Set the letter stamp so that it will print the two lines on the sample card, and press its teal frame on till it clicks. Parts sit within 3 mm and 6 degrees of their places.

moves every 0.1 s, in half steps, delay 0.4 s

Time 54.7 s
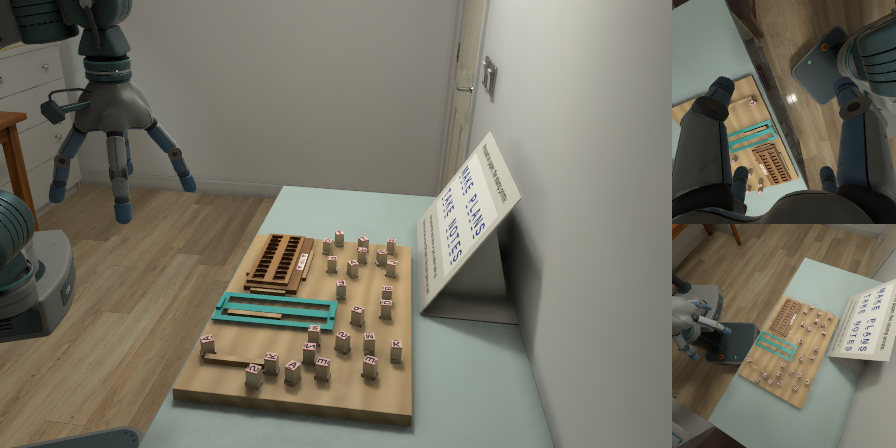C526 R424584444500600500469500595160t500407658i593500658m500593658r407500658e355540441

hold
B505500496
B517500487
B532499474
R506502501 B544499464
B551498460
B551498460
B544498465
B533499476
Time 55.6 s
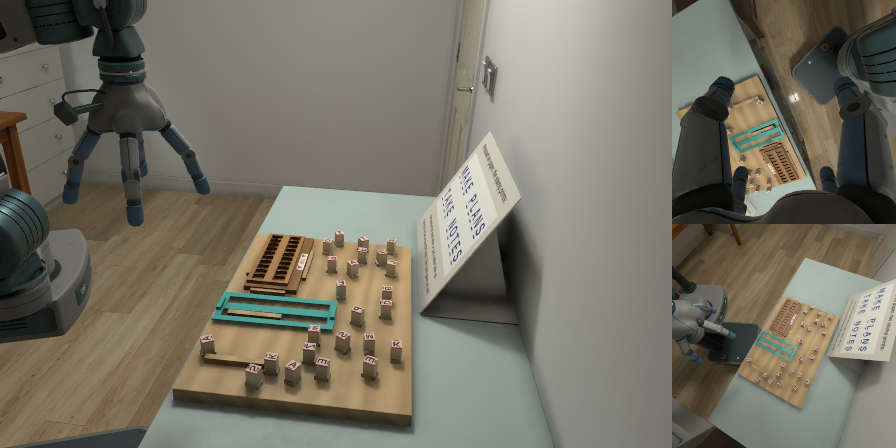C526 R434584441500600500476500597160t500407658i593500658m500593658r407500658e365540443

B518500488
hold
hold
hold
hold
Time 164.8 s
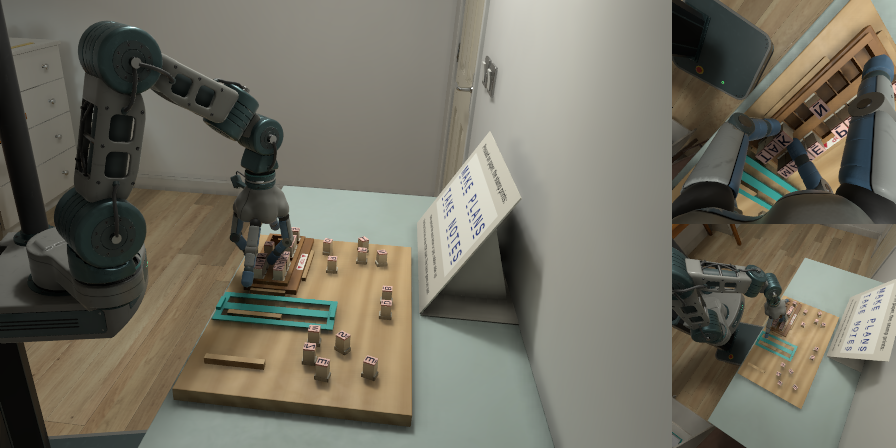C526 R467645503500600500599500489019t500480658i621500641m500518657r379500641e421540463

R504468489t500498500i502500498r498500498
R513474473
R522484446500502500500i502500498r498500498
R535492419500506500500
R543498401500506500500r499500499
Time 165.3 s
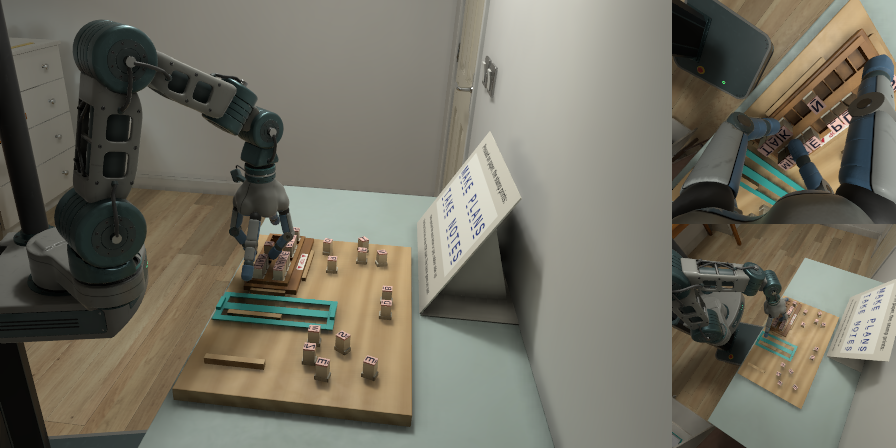C526 R467640503500600500599500489024t500479658i621500641m500522658r379500641e419539461

R549500389498506501500i501500499r499500499
R551500385498508501500e509510468
R550500383499508498500
R549500381499506498500
R553500383499506498500
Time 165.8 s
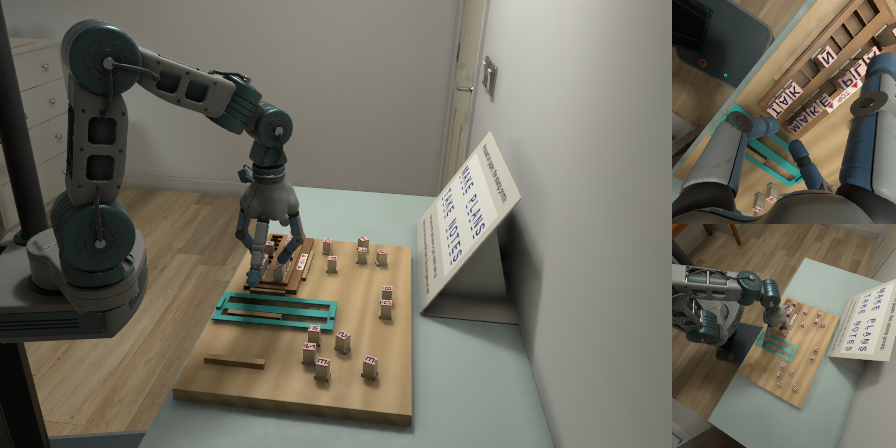C526 R475637484500600500599500486025t500478658i623500639m500522658r377500639e418540454

R553502383500508500500
R550500383499508498500
R548502390499506498500
R543508403499506498500
R534514422499506498500
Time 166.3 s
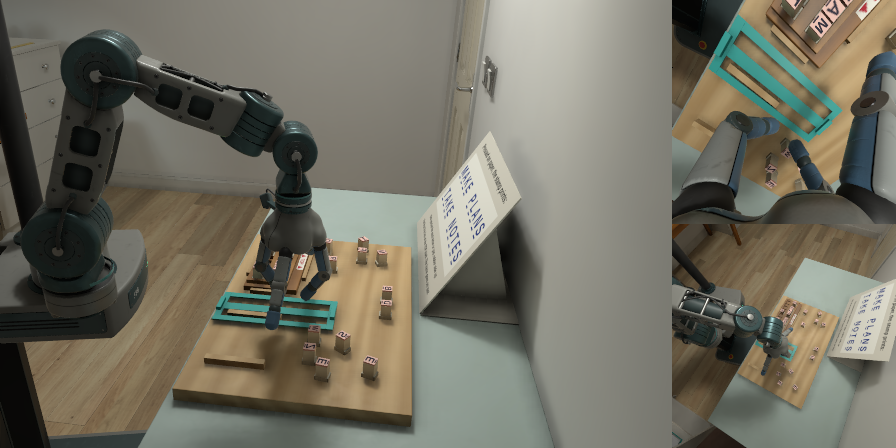C526 R489637453500600500598500480025t500478658i624500638m500522658r376500638e424543446

R522518449
R514518475
R507514492
R502508499
R498504501
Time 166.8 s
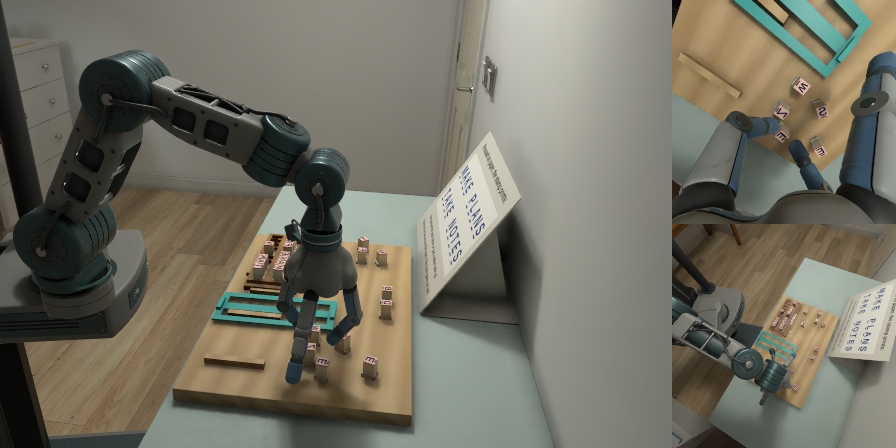C526 R499639427500600501597501474025t500478658i624500638m500522658r376500638e434548438

hold
hold
hold
hold
R500512500
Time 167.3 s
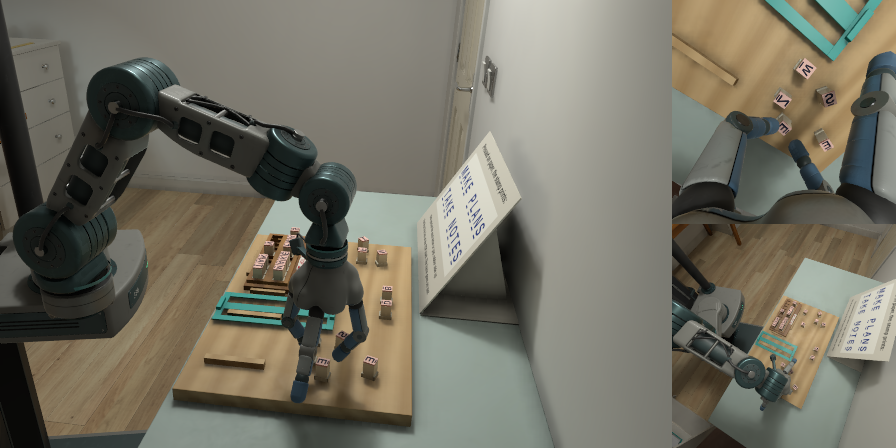C526 R500641425500600500597500474025t500478658i624500638m500522658r376500638e435549438

R498524501
R500530500
R500528500
R500520500
R500512500t500505500m500495500
R500504500
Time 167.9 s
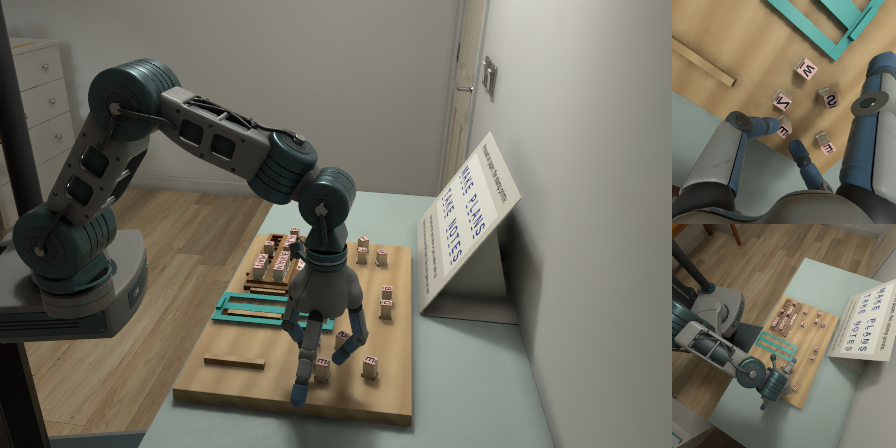C526 R500645425500600500597500474025t500478658i624500638m500522658r376500638e436550437

Rt500505500m500495500
Rt500506500m500495500
Rt500502499m500497499
Ri499500501m500497498r501500501
R500498500i498500502r502500502
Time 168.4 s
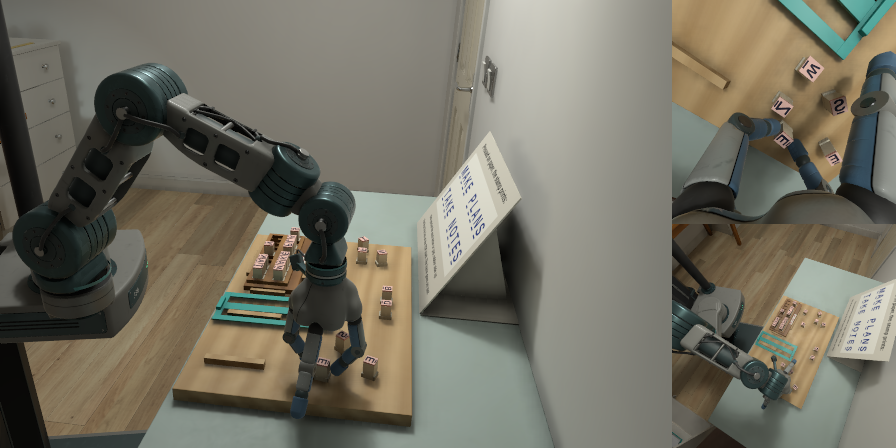C526 R500649425500600500597500474018t500482658i624500638m500519658r376500638e437551437

R500484500i497500502r503500502
R500468500i498500502r502500502
R500452503500498500500i498500502r502500502e481492502
R498442507500492500500i497500503r503500503e478490504
R491444522500476500500i498500501r502500502e476486511
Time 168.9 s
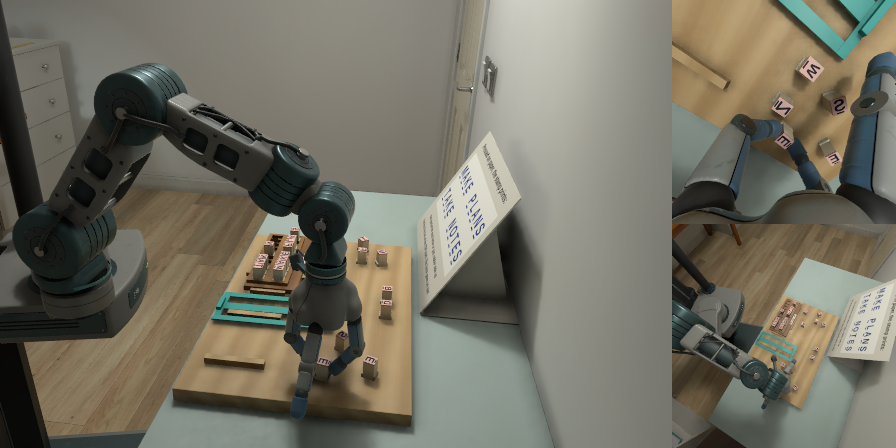C526 R500648425500600500597500474016t500483658i623500639m500518658r377500639e436550437

R486458538498458501500i500500499r500500499e474486515
R477478560498434501500e473486520
R469492573501416502500
R466500585501406502500
R466500588500402500500
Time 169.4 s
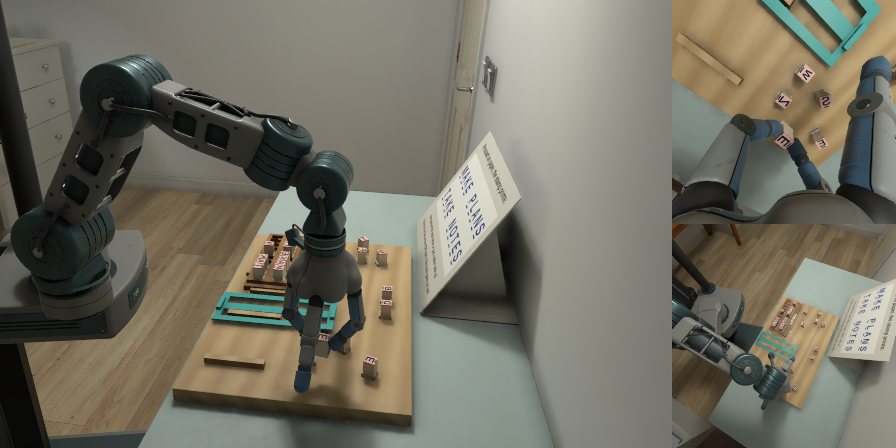C526 R499635428501600500599499486016t500483658i619500642m500518657r381500642e430547439

R466500588500400500500
R464500586501400502500
R467500587500400503500
R467500587498402501500
R466500588500402500500
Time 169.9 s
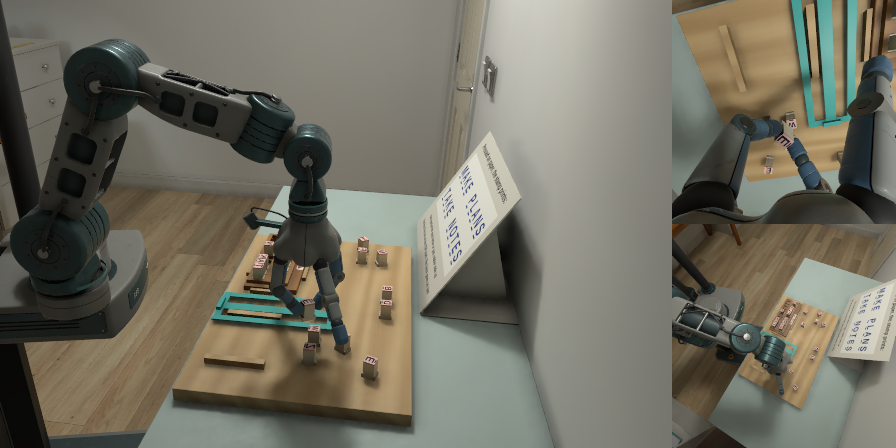C526 R491633449501600500578499562016t500483658i620500642m500518657r380500641e422543446

R464500586501402502500
R464500586501400502500
R466500588501400502500
R466500588501402502500
R466500585500402500500
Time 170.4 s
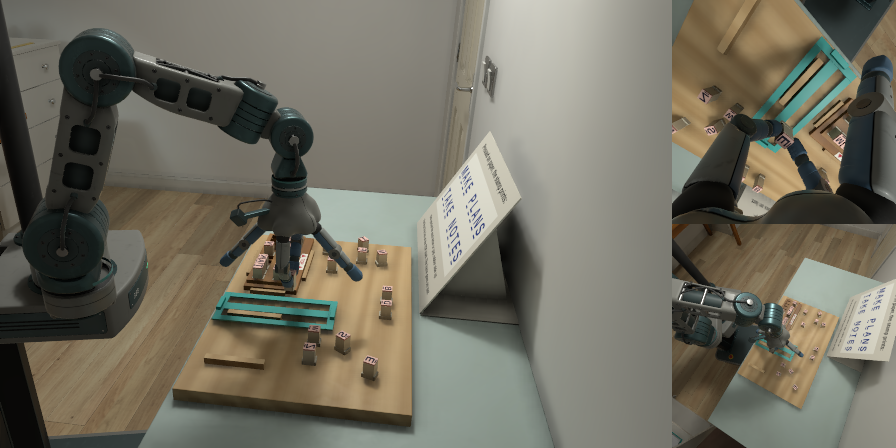C526 R482633472501600500498500600016t500483658i620500641m500518657r380500641e418541452

R468500584500404500500
R468502578500410500500
R473504565501428502500
R480506547501448502500
R489504526500470500500
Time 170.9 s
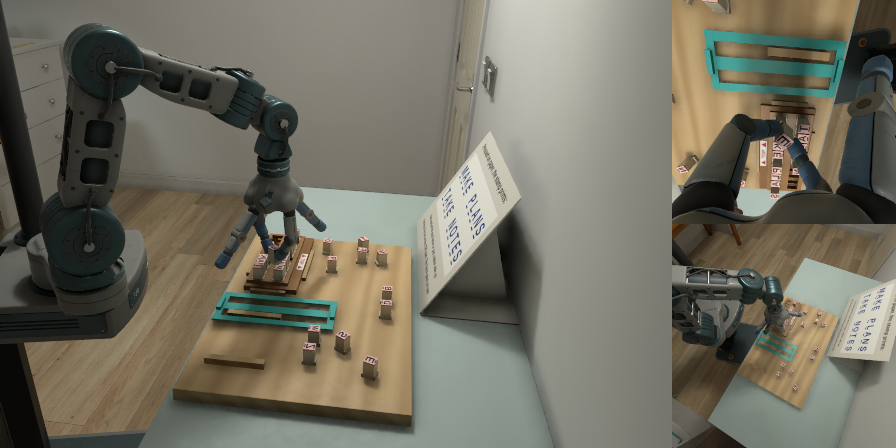C526 R473633495500600500419500559016t500483658i620500641m500518657r380500641e418540458

R496504511502486499500
R500502503
hold
hold
hold
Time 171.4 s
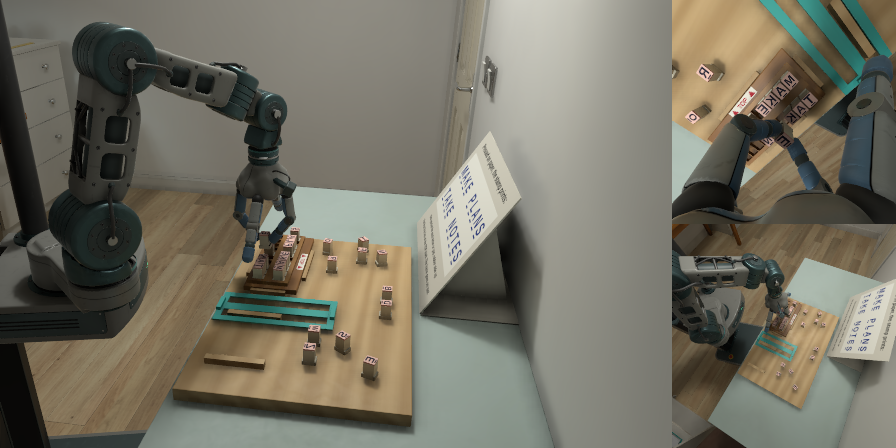C526 R468635508500600500401500512016t500483658i620500641m500518657r380500641e420541463

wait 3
R500506500500498500500
R499514498
R499524498
R500528500
R500530500e507510510
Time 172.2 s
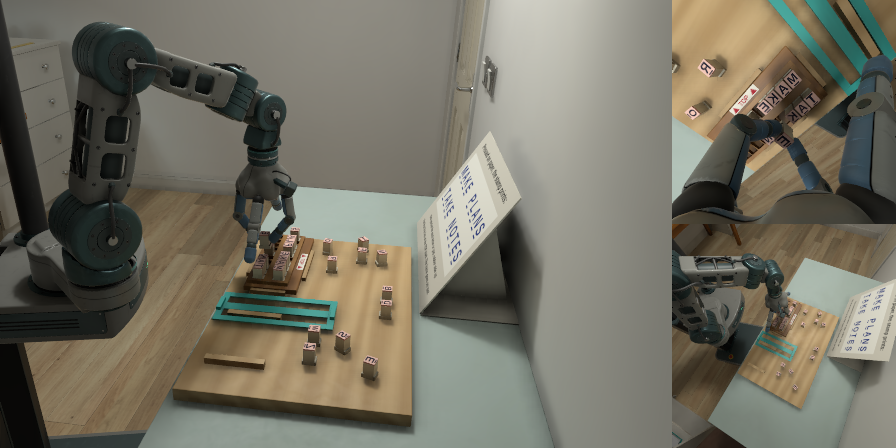C526 R468635508500600501401500511016t500483658i620500641m500518657r380500641e420541463

R500526500e506512508
R500520500
R500512500
R498512501
R497510500
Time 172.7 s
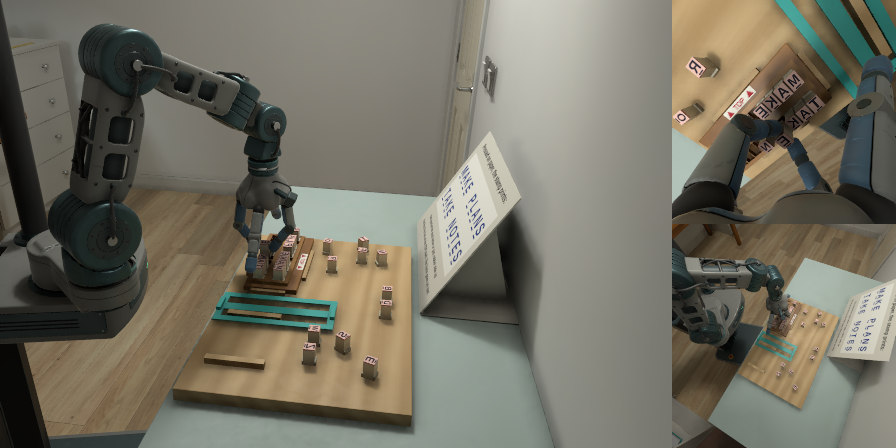C526 R467642508500600500401500510016t500483658i620500641m500518657r380500641e422542464

hold
hold
hold
Rm500499500
Rt500501500m500499500
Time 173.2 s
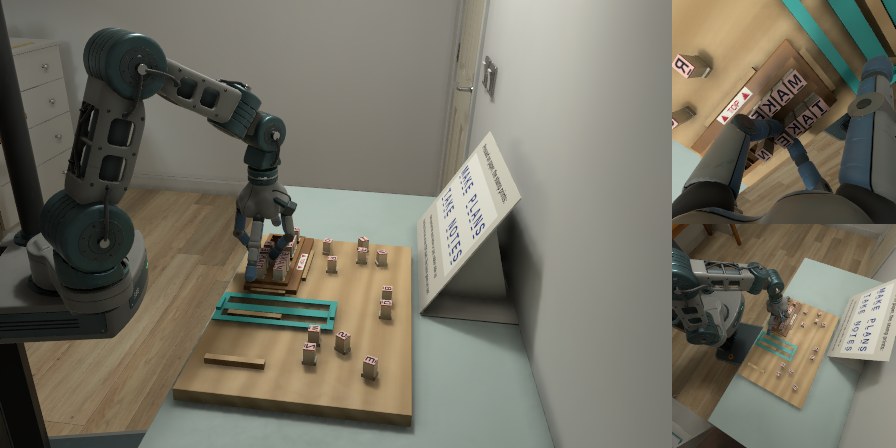C526 R467645508500600500401500511016t500483658i620500641m500518657r380500641e422543465

Rt500498500m500502500
hold
hold
hold
R500496500
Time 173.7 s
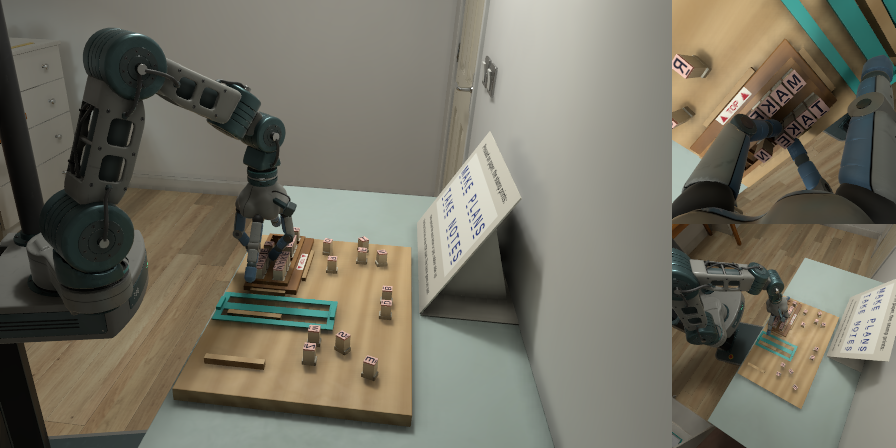C526 R467645508500600500401500511017t500483658i620500641m500519658r380500641e422543465

R500488500t500499500
R500478500t500497500m500502500
R501468502t500497500i501500499r499500499
R506468505498508501500i503500498r498500498
R514474509498522501500i503500497r497500497
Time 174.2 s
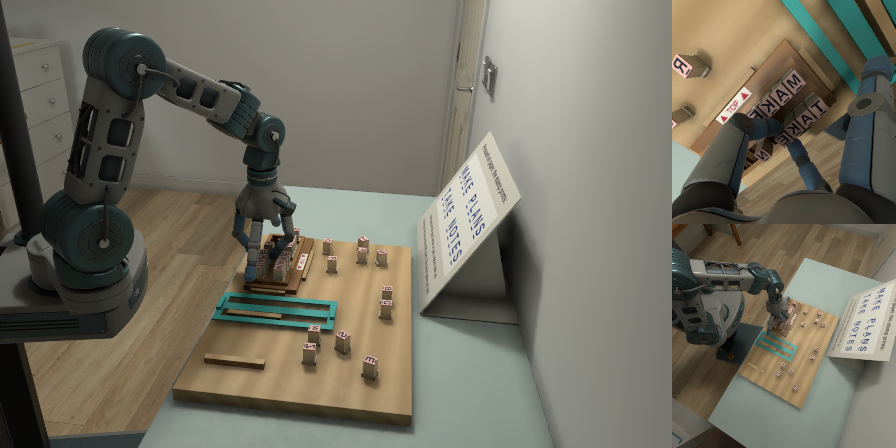C526 R467644508500600500401500511020t500481657i620500641m500520657r380500641e422543465

R528484517500540500500
R541492525500560500500
R549498533500576500500i501500499r499500499
R557500537500586500500
R560500537500588500500
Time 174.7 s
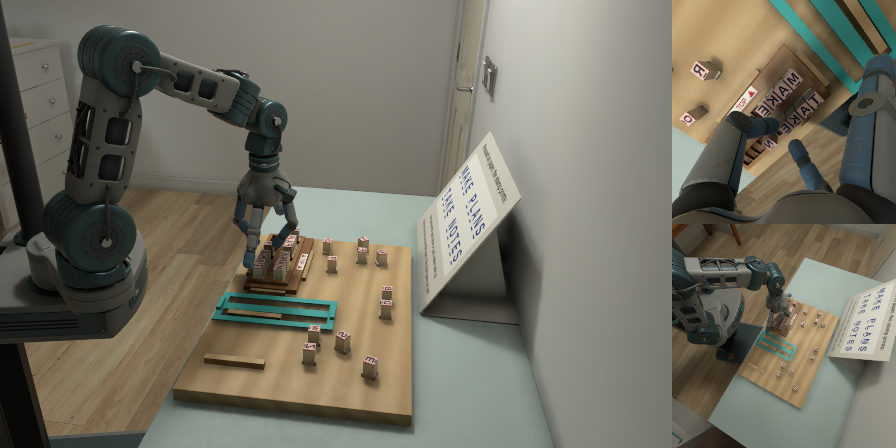C526 R469637510500600500402500522025t500478658i623500639m500522658r377500640e422542465

R560502537500590500500
R559502539499590498500e543526538
R559500539499590498500
R556502535500584497500
R551508535502576499500
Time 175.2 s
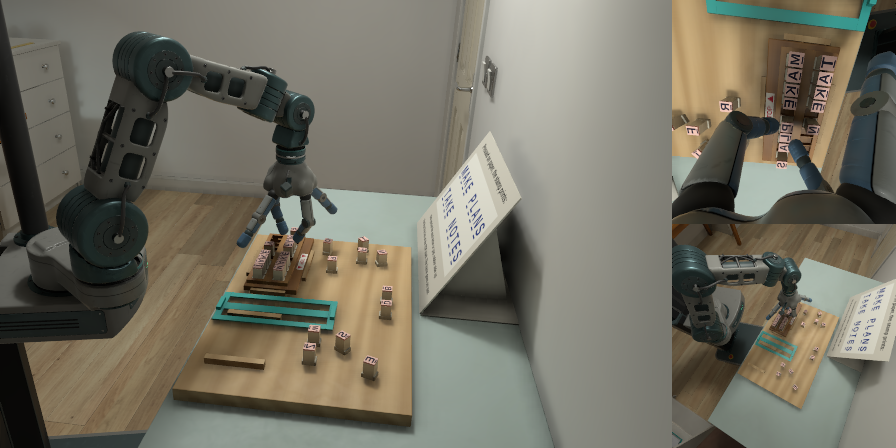C526 R483636518499600500442500581025t500478658i624500638m500522658r376500638e435546475

R539512526502560499500
R526516515502540499500
R513518508500522497500
R504516502
R500510503
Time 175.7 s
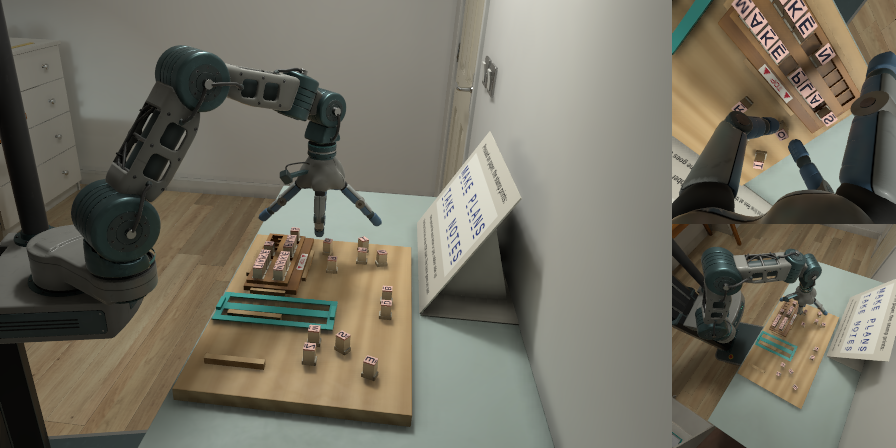C526 R498638528499600500514500599025t500478658i624500638m500522658r376500638e446552485

hold
hold
hold
hold
hold
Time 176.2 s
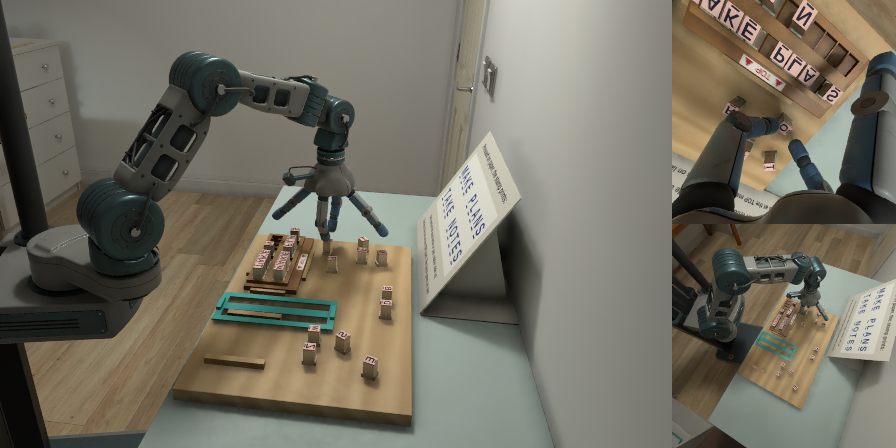C526 R501641529500600500529500596025t500478658i624500638m500522658r376500638e447554486

R499512498
R499524498
R499526498
R500522500
R500516500
R502510499t500505500m500495500
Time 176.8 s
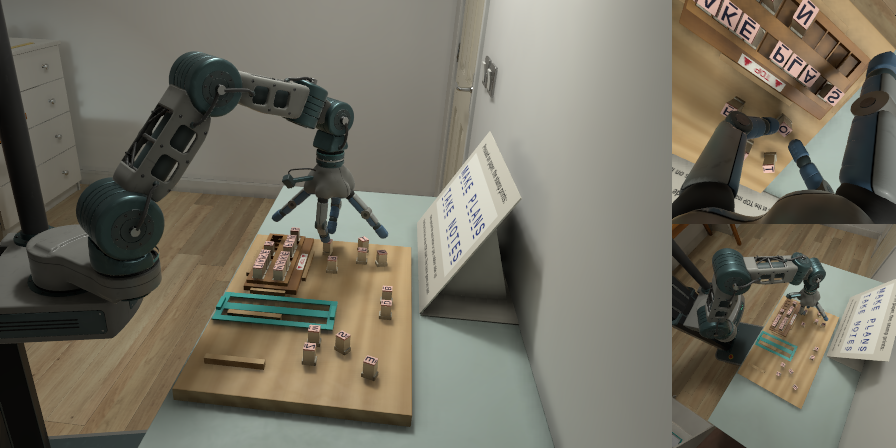C526 R500644529500600500528500596025t500478658i624500638m500522658r376500638e447554487

hold
Rt500505500m500495500
R500500500t500505500m500495500
Rt500502499m500497498r501500501
Ri498500501r503500503
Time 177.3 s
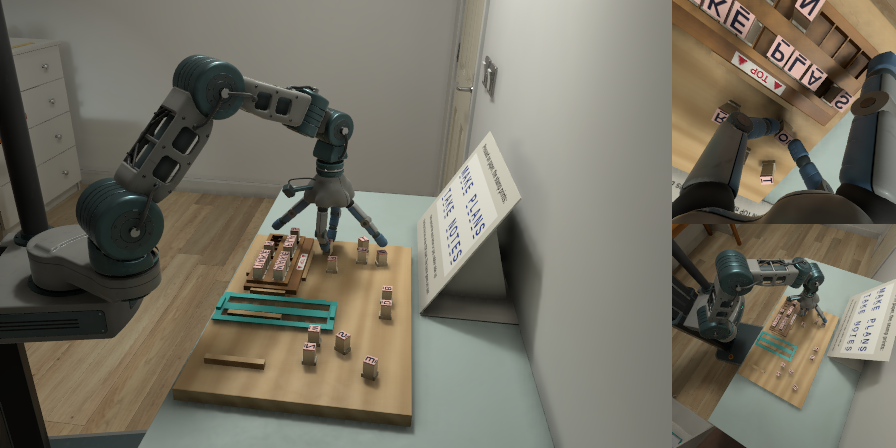C526 R500648529500600500528500596018t500481658i624500638m500519658r376500638e448555487

R500498500i498500502r504500504
R500486500i497500503r504500504
R500470500i496500504r501500501
R497450500500498500500i497500502
R494440499501492502500i499500500m500498499
R486444498500476500500
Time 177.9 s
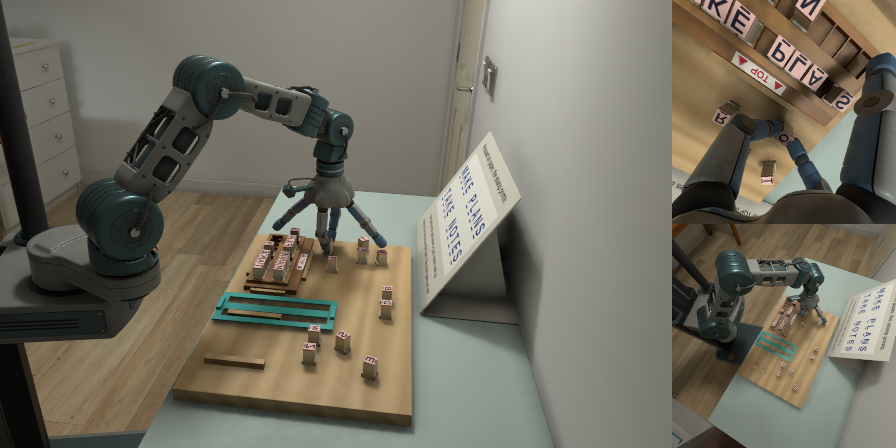C526 R500647529500600500528500596016t500483658i622500640m500518657r379500641e448555487

R475460496500458500500
R460478493498436501500i499500500
R449492488498420501500
R443500487500410500500i498500502
R442500489500406500500e463490473
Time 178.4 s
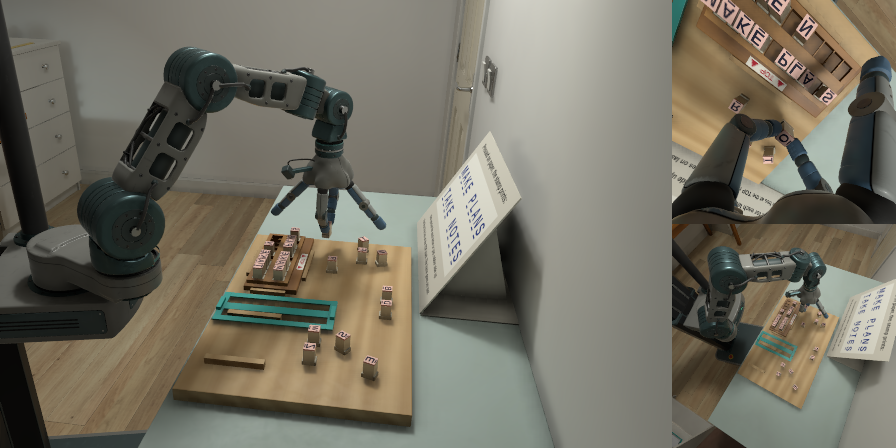C526 R498634529501600500516500599016t500483657i620500642m500518657r380500642e443550484

R440500487498406501500
R440500487498406501500
R444500489500408500500i502500498
R447502489500412500500
R456504488498430501500
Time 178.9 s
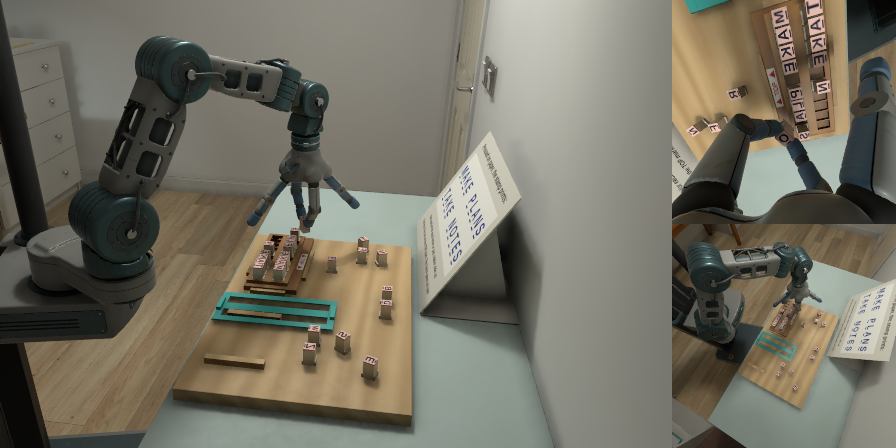C526 R484633526501600500443500582016t500483657i618500643m500518657r380500642e433546477

R467506492498448501500
R482504496500470503500
R493502498
R500502500500498500500
hold
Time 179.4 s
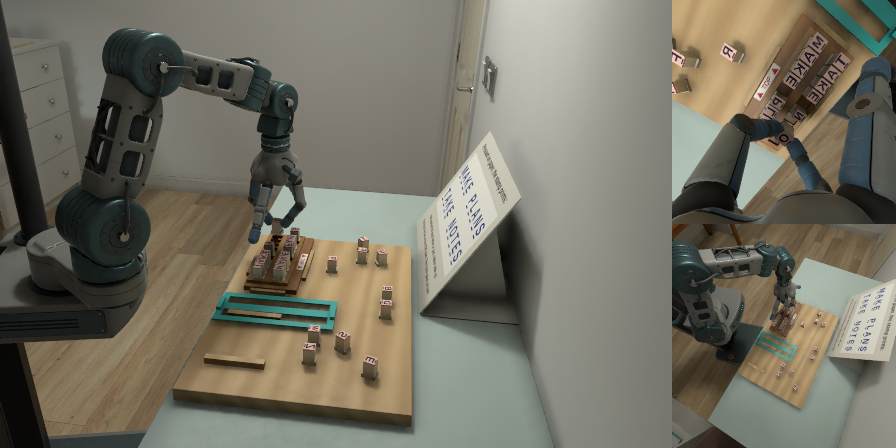C526 R471633523501600500402501521016t500483657i620500642m500518657r380500642e426543472

hold
hold
hold
hold
hold
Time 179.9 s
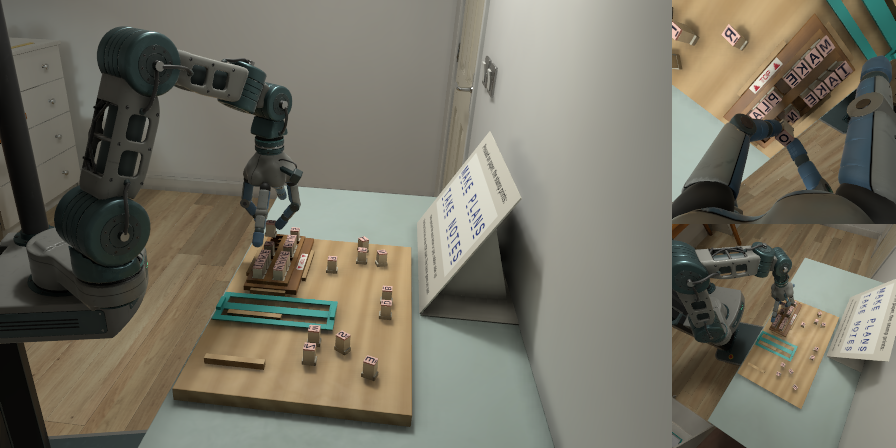C526 R469634523500600500401500511016t500483657i620500642m500518657r380500642e425543472

R501508502
R501516502
R501524502
R500530500
R500530500
R500526500
R499520498
R500514500
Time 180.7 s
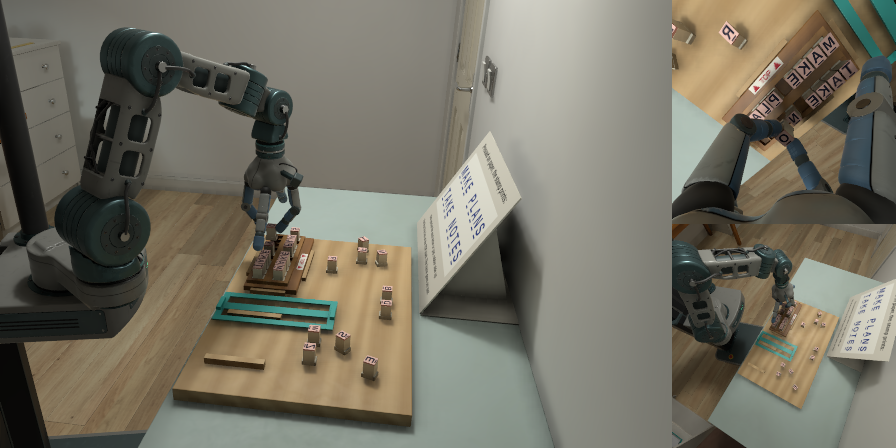C526 R469638523500600500401500511016t500483657i620500642m500518657r380500642e427544473

R498510501
R498508501
hold
R499502498
hold
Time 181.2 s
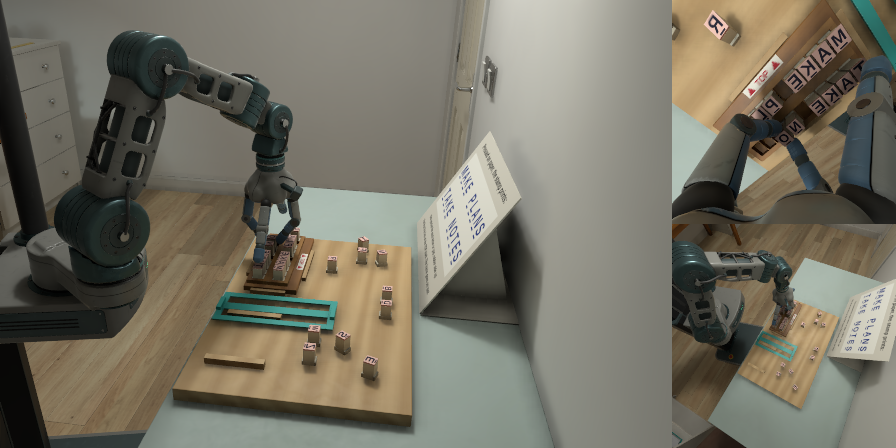C526 R469644523500600500401500511016t500483657i620500642m500518657r380500642e428545475

R500500500
hold
Rt500501500m500499500
Rt500499500m500499500
R500496500t500498500m500502500
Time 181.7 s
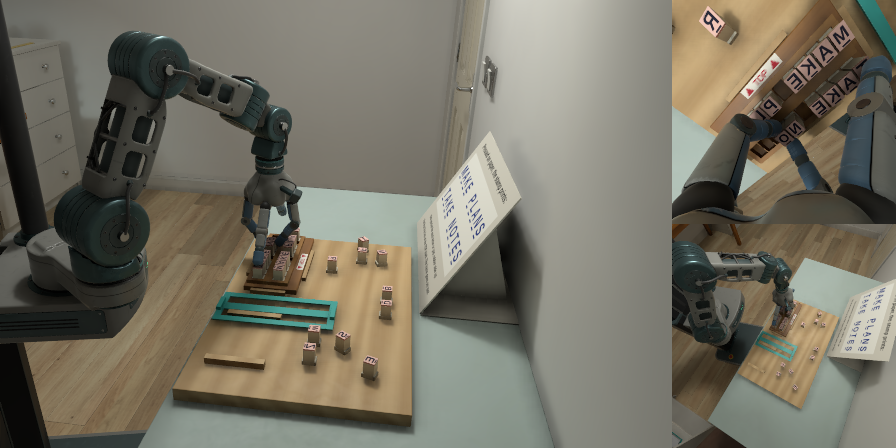C526 R469645523500600500401500511016t500483657i620500642m500518657r380500642e428545475

R500488500
R500478500
R500470500t500497500i501500499m500502500r499500499
R511468502500506500500i503500498m500502500r498500498
R529474506500514500500i503500497r497500497
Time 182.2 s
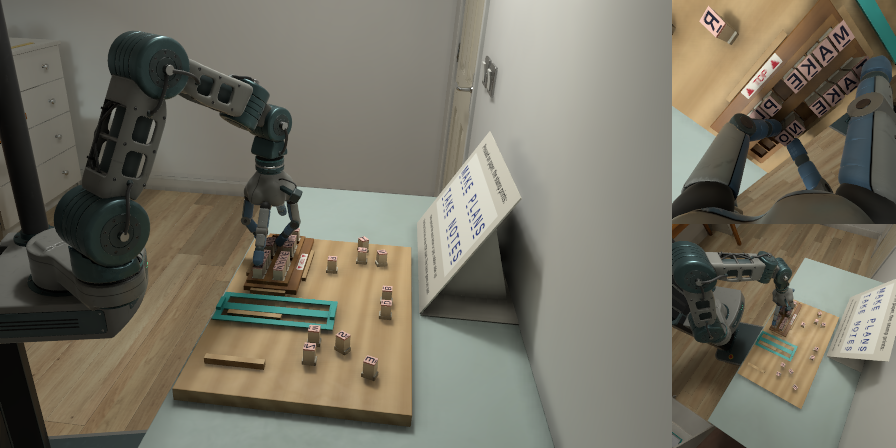C526 R469644523500600500401500511019t500481658i620500642m500519657r380500642e428545475

R553484511500526500500i503500497
R576494516498538501500r498500498
R596500518500548500500e560534537
R607502520500552500500i501500499
R612500519500556500500
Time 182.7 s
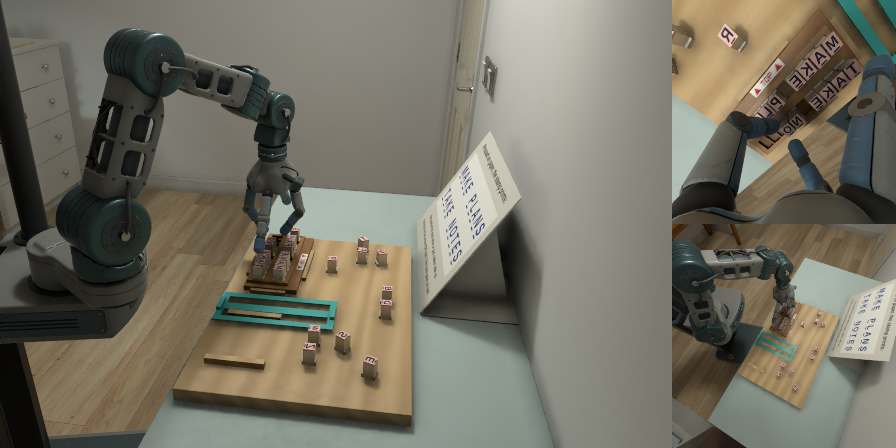C526 R473637524500600500402500518024t500478658i622500640m500522657r378500640e430544475

R614500522502556499500
R608504522500554497500
R598508517500548497500
R576514516500536497500
R551518512500524497500
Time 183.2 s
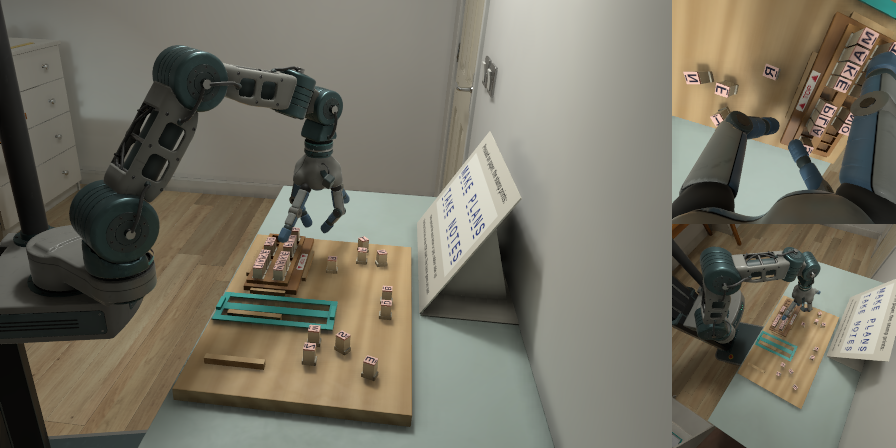C526 R500636529499600500420499560025t500478658i624500638m500522657r376500638e448554486

R526518505500514497500
R510516503
R503510500
hold
R500500500500500500500
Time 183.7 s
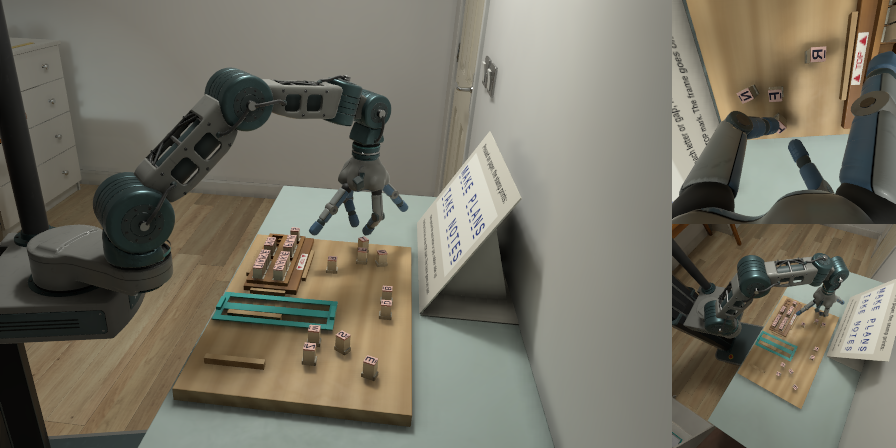C526 R520640533499600500445500584025t500478658i624500638m500522657r376500638e461563494

hold
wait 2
R497512500
R497524500
R500530500
R500528500
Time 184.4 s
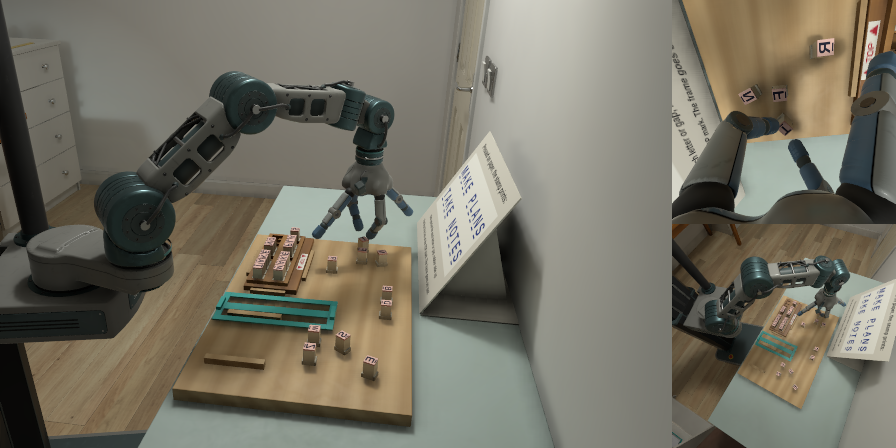C526 R521641533500600500446500584025t500478658i624500638m500522657r376500638e461563495

R500520500
R500510500t500505500m500495500
hold
Rt500505500m500495500
R499500498t500505500m500495500
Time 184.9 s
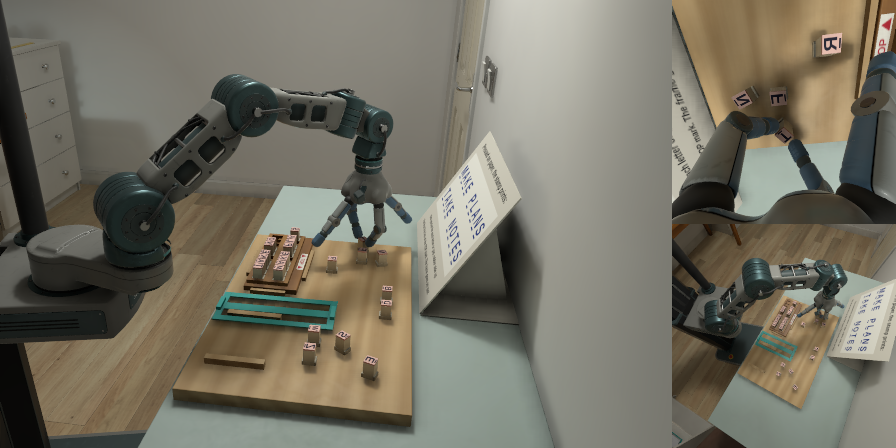C526 R520647533500600500446500584025t500478658i624500638m500522657r376500638e462565495

Rt500502499i499500501m500498499r501500501
Ri498500502m500498498r503500503
R500498500r504500504
R500486500i498500502r504500504
R500468500r502500501
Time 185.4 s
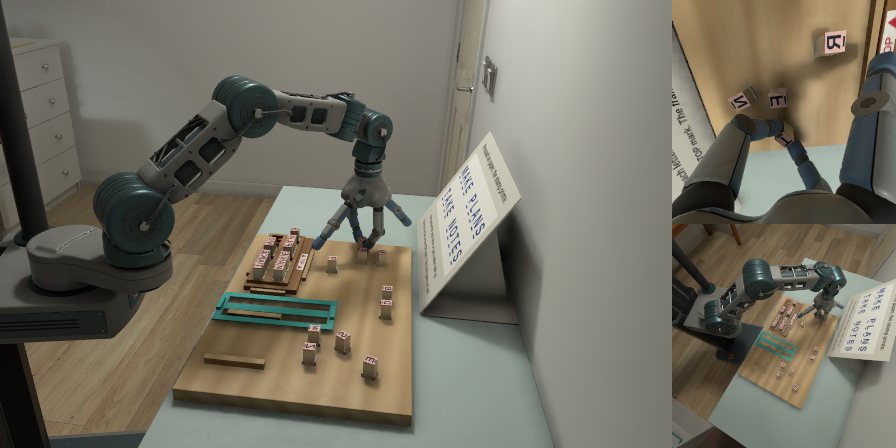C526 R521648533500600500446500584016t500483658i624500638m500518658r376500638e462565495

R498450501500502500500
R494440499500508500500e490486493
R480446497500524500500
R465458496500544500500
R445478496500568500500
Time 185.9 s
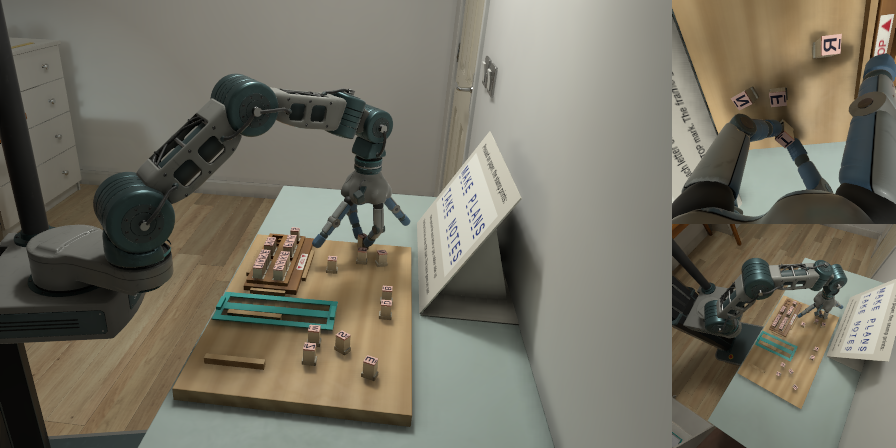C526 R520644533500600500446500584016t500483658i622500640m500518657r380500642e461563494

R431492494500586500500
R423498490501598502500
R421500491501602502500
R420500492500602503500
R418500491500602503500
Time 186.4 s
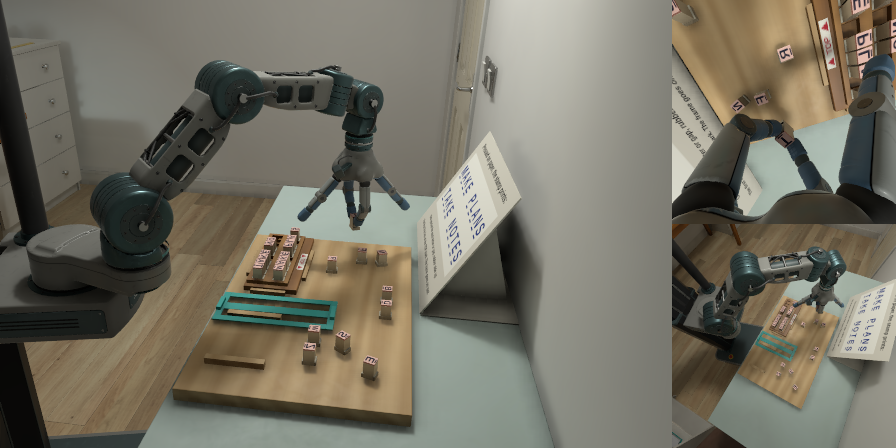C526 R511633532501600500484500599016t500483658i621500641m500518657r380500642e452555490

R418500491501602502500e452478469
R421500491501602502500e453482467
R421500491501598502500
R427502492500592503500
R441504494500576503500
